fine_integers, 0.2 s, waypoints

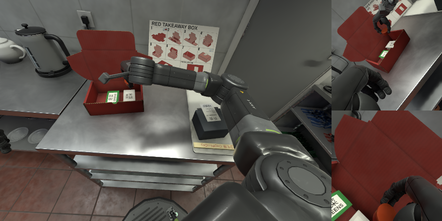R 604 -181 931, 37 -5 -93, 92 -11 37, 37, tips 15 19 124, 24 69 125, 6 73 125, -10 43 56, -22 42 51. L 412 200 973, 8 -11 -99, -57 81 -14, 32, tips 15 -23 124, 21 -70 125, 4 -71 125, -13 -71 121, -27 -73 109. Base. Head -33 41. Camera 137 -45 1273, 52 -41 -75, -54 -84 8
60376,-18052,93135,21181,18762,3570,3662,1508,1932,12441,2384,6887,12522,634,7301,12526,-991,4327,5596,-2177,4189,5087,41179,19958,97328,-9368,29433,-2067,3203,1451,-2336,12414,2073,-7021,12492,420,-7056,12496,-1256,-7062,12149,-2729,-7300,10905,0,0,0,-5757,7242

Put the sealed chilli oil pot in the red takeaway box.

62527,-13132,92733,21067,18970,3656,2166,1597,3316,12222,2325,6388,12408,622,6519,12322,-1022,4276,5550,-2119,4121,5148,41179,19961,97339,-9365,29426,-2085,3239,1458,-2306,12420,2071,-7037,12494,424,-6989,12494,-1258,-7058,12152,-2730,-7285,10904,13,9,4,-5751,7241
